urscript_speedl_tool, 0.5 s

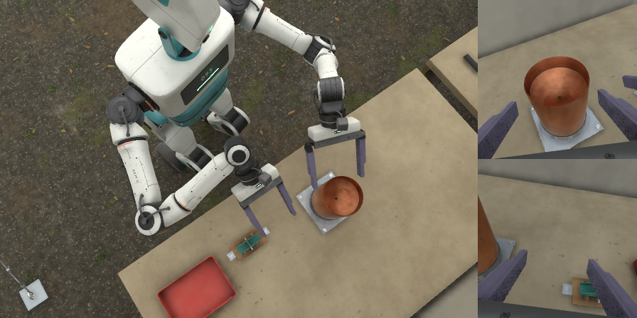R 114 955 51, 45 62 -65, -82 0 -57, 96. L 285 913 170, 20 62 -76, -97 0 -25, 128. Base. Camera 1927, 0 97 24, 100 0 0

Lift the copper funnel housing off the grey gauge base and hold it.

speedl(in_tool([0.000, 0.000, 0.000, 0.00, 0.00, 0.00]), a=5) # right
rq_move(64) # right
speedl(in_tool([0.006, 0.004, 0.148, 0.00, 0.00, 0.00]), a=5) # left
rq_move(0) # left
set_base([0.000, 0.000, 0.000])
